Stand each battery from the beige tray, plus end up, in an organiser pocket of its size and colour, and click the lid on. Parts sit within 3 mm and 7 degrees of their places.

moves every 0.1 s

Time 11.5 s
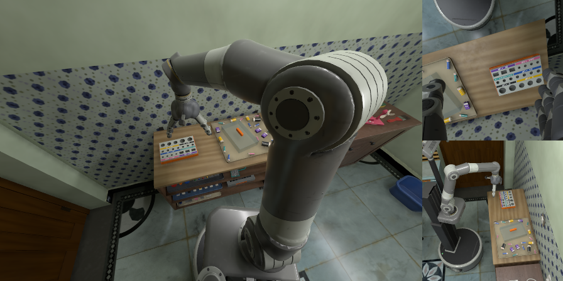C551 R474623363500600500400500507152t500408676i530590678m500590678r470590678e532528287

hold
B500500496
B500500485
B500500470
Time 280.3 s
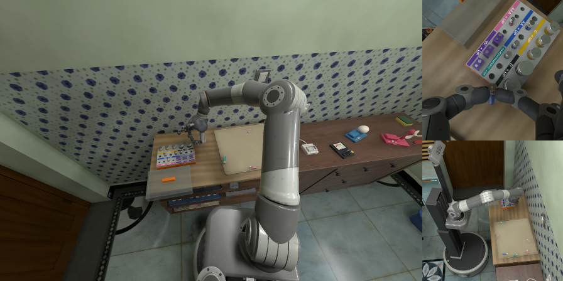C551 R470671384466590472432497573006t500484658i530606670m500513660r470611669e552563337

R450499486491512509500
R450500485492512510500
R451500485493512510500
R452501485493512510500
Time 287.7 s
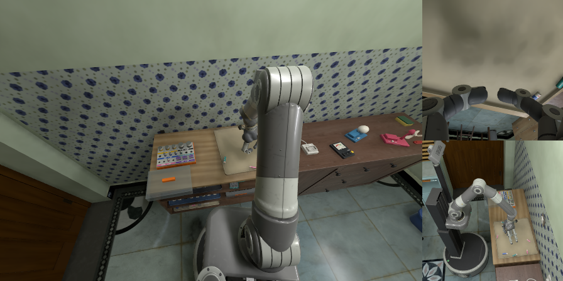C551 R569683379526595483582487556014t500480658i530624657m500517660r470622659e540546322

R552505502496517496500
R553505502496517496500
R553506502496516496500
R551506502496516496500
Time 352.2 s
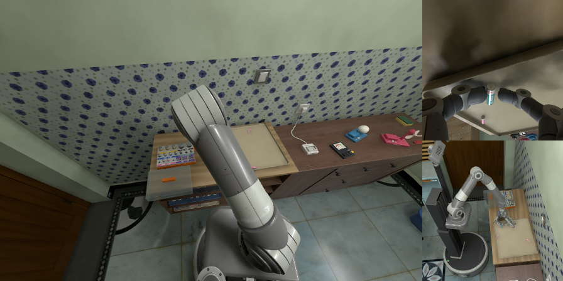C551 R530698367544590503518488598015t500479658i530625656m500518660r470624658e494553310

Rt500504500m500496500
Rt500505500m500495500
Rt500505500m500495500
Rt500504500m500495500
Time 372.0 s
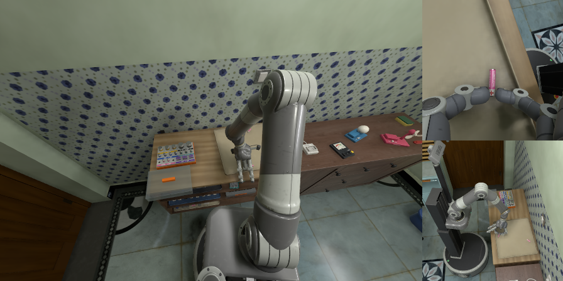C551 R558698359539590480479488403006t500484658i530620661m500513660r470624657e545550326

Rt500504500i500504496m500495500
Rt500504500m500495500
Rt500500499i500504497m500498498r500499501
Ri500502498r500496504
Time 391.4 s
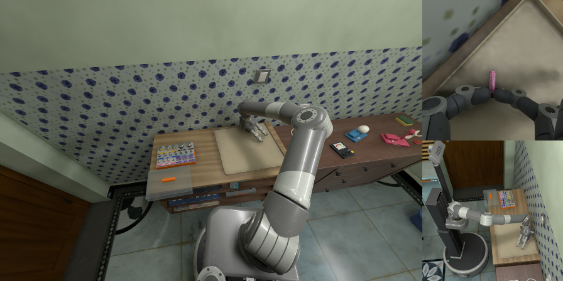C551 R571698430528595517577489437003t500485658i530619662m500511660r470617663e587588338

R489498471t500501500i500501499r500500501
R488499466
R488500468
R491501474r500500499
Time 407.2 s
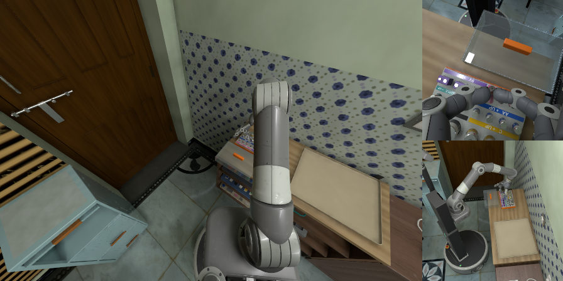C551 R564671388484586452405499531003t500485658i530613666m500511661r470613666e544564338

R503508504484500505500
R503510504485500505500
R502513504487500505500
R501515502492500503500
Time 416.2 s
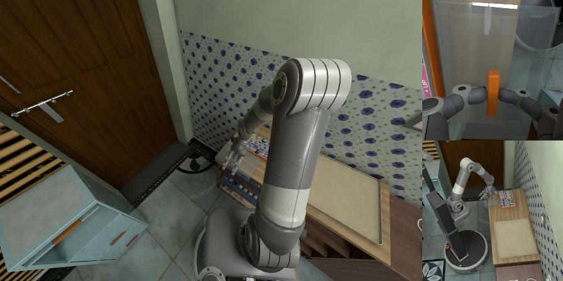C551 R542688367500600500441500419014t500480658i530621660m500517660r470624657e544538310

Rt500502498i500502498m500495497r500499501
Rt500507496i500498501m500491494r500495504
Rt500509495i500494504m500487493r500492507
Ri500493505m500489494r500493506
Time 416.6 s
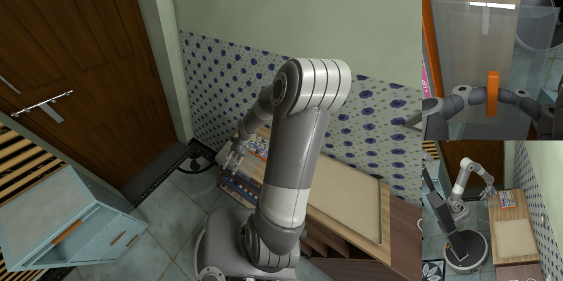C551 R542688367500600500441500419011t500481657i530613667m500515659r470619662e544538310

Rt500508496i500496503m500488494r500492506
Ri500499501r500491506
Ri500501500m500487494r500493505
Rr500492505
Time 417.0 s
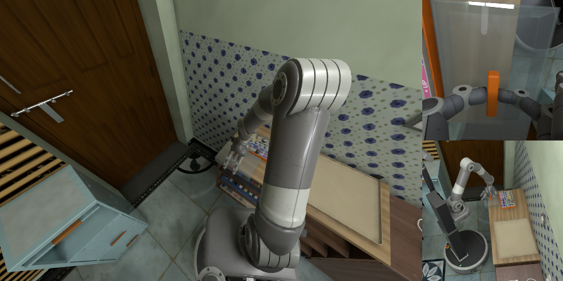C551 R542688367500600500441500419010t500481657i530608670m500515659r470610669e544538310

R500498500r500492505
R501487500i500497502r500494503
R502475501i500496503r500496502
R510467508i500496502r500496502
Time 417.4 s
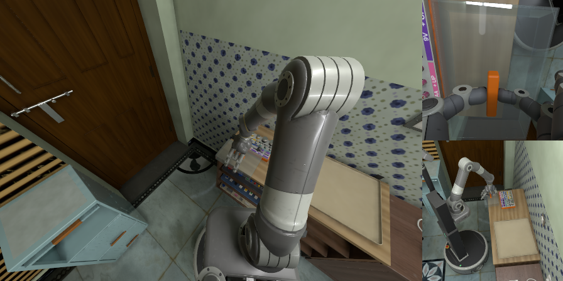C551 R543681367500600500441500419010t500481657i530606672m500515659r470602673e544535306

R519465515i500499500r500495502
R527469522499500501500
R532475526i500497501r500496502
R534483530499500500500i500495503r500497501
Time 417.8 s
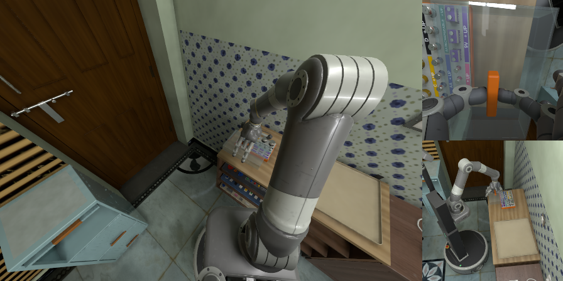C551 R555668377499600499441499419010t500481657i530603673m500515659r470597676e548534303

R534488532499500500500i500494503
R535494532499500500500
R535497532e526517521
R533500531500500500500i500497501e534519519
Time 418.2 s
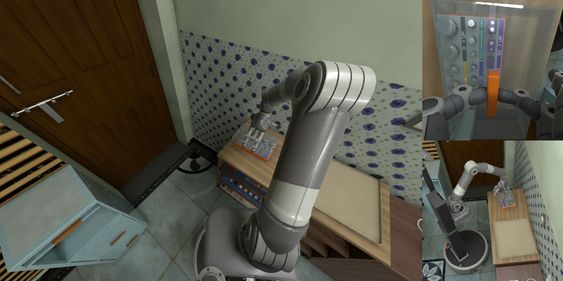C551 R570666391498600497441497419010t500481657i530598675m500515659r470594676e557540312

R530502528500500501500e531520517
R518508519e523517513
R507513508e516511508
R501509501e508504503
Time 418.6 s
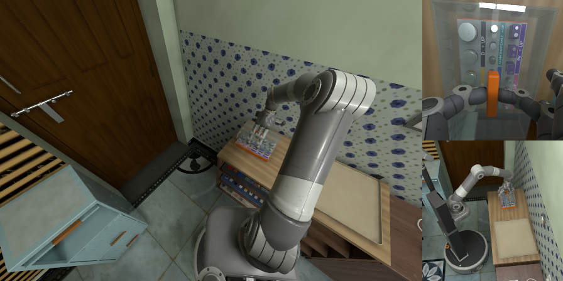C551 R577670398497600496441496419010t500481657i530595676m500515659r470594676e567547318

Re502501500
hold
hold
R500499500
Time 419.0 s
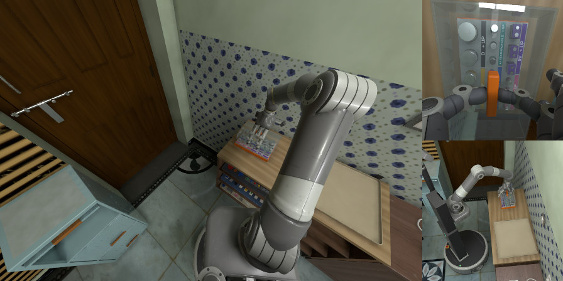C551 R577670398498600497442496419010t500481657i530595676m500515659r470594676e568548318

hold
R499504500
R499512500
R499516500
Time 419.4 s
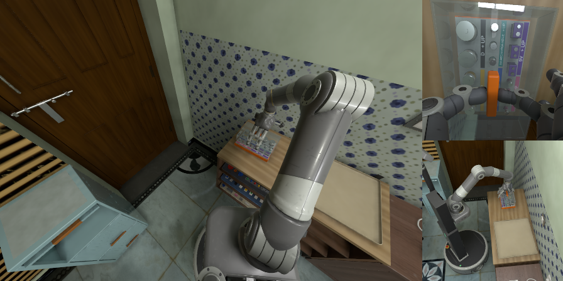C551 R577673398498600497441496419010t500481657i530596676m500515659r470595676e568548319

R499515500
R499512500
R500509500
R500507500
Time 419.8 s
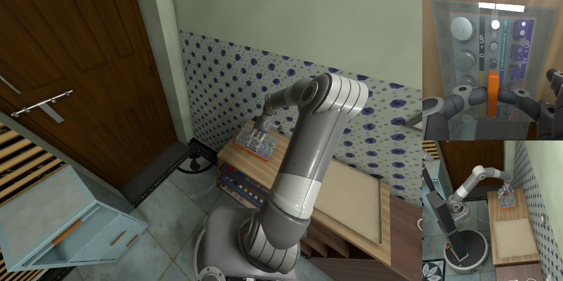C551 R577679398498600497441496419010t500481657i530596676m500515659r470595676e569551321

R500505500
R500503500
R500503500
R500504500
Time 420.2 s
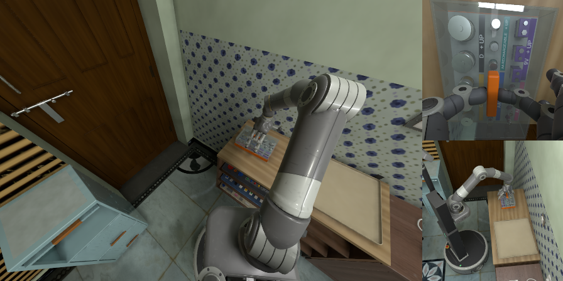C551 R577681398498600497441496419010t500481657i530596676m500515659r470595676e569552322

R500504500
R500502500
hold
R500501500
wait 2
R500503500t500511495m500481489r500501500
R500505500t500513493m500479487
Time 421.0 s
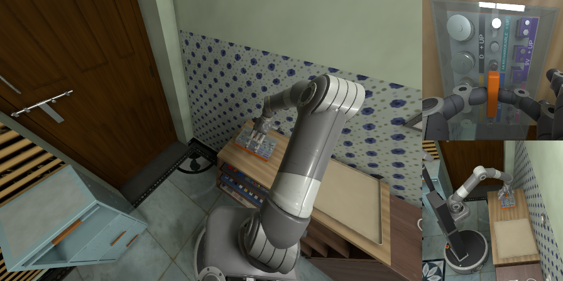C551 R577682399498600497441496419010t500482657i530596676m500515659r470595676e570552323

R500506500t500513494i500499500
R500507500m500478488r500499500
R500509499
R500511499
R500513499
R500514499
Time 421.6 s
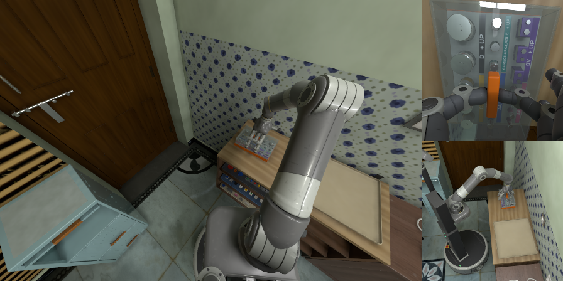C551 R577682399498600498441497419010t500482656i530594676m500515658r470594676e570553323

R500514499
hold
hold
R499509499t500512495m500479490
R499506499t500511496m500481492
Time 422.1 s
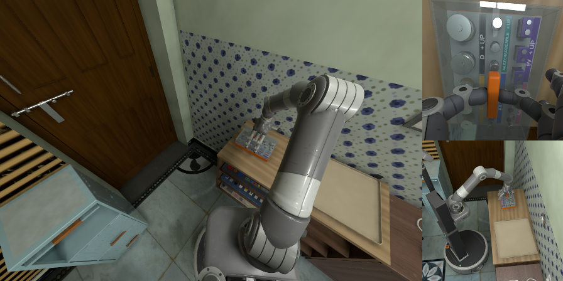C551 R577682399498600498441497419010t500482656i530594676m500516658r470594676e570553323

R499503499t500510496m500482492
R500500499t500509497m500483493
R500497499m500484493
R500495499m500485493
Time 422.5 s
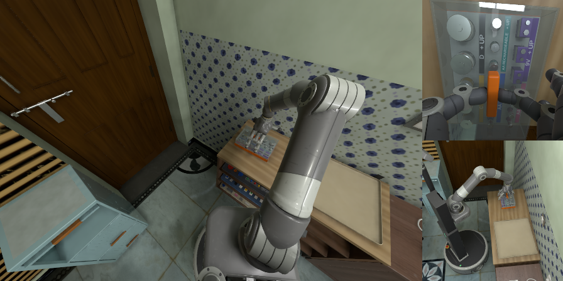C551 R577681398498600497441496419010t500482657i530594676m500515659r470594676e570552322

R500495500
Rm500486492
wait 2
R500499500t500505497m500492496
Rt500499500m500499500
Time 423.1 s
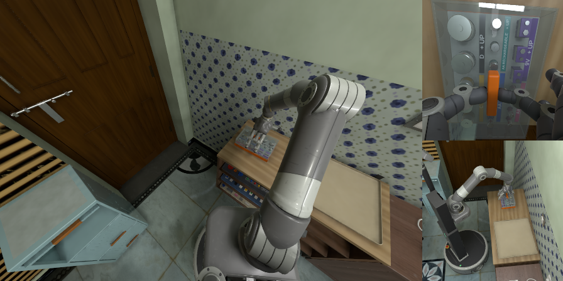C551 R577681399498600497441496419011t500481658i530594676m500515661r470594676e570552322

R500499499t500498500m500501500
R500498499t500497500m500502500
R499487499t500497499m500503499
R499473497t500492500i500509496m500508499r500509496
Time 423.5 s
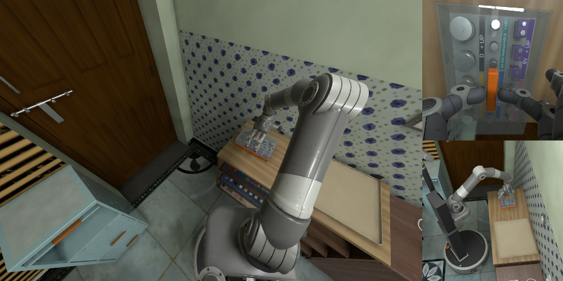C551 R576677398498600497442496419017t500478658i530595676m500518660r470595676e569551321

R498462489t500490500i500519490m500510500r500519490
R496458482t500493500i500520489m500508500r500520488
R494458479t500497500i500517488r500516489
R494462479i500512491r500512491
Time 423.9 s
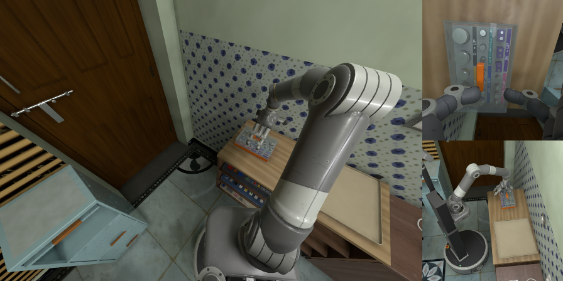C551 R575659391498600498441497419034t500470658i530617664m500527660r470617663e566541309

R495471483i500505496r500509493
R497481488i500505496
R498491494i500505496
Rr500502499
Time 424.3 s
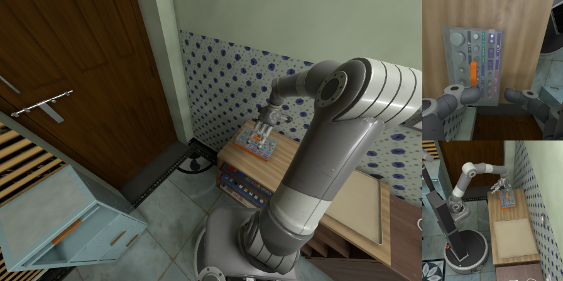C551 R574651386498600498441497419034t500470658i530622659m500528660r470623658e562536302

hold
hold
Ri500501499
hold
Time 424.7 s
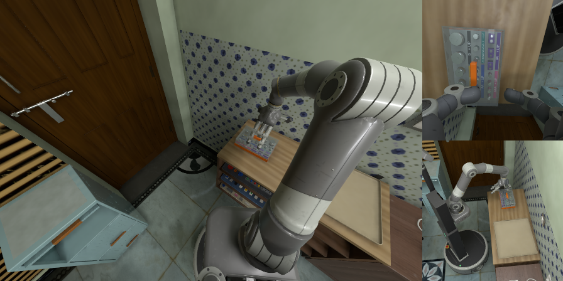C551 R574652386498600497441496419034t500470658i530624657m500528660r470624658e562536302

hold
hold
hold
hold
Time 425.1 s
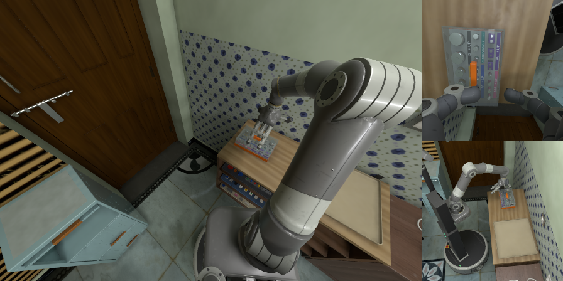C551 R574652386498600497441496419034t500470658i530625657m500528660r470624658e562536302

done
